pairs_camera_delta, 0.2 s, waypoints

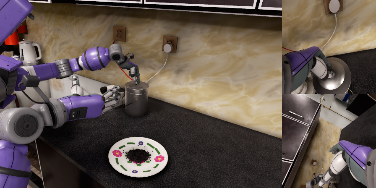R -123 -25 566, 3 -51 86, 96 26 12, 96, tips 15 -12 123, 21 106 124, 4 106 125, -13 107 122. L -21 -73 1189, 29 92 27, -36 36 -86, 9, tips 17 -28 124, 16 -61 126, 6 -45 62, -10 -43 56. Camera 599, 5 -92 -40

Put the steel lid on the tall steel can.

R: position x=+2 y=-1 z=+2 rotation rx=-0.1 ry=+0.0 rz=+0.0 | L: position x=+1 y=+1 z=+1 rotation rx=+0.3 ry=-0.1 rz=+1.0 grip=+4 thumb thumb_x=+0 thumb_y=+3 thumb_z=+0 index index_x=-1 index_y=-3 index_z=+0 middle middle_x=+0 middle_y=+0 middle_z=+0 ring ring_x=+0 ring_y=+1 ring_z=+0
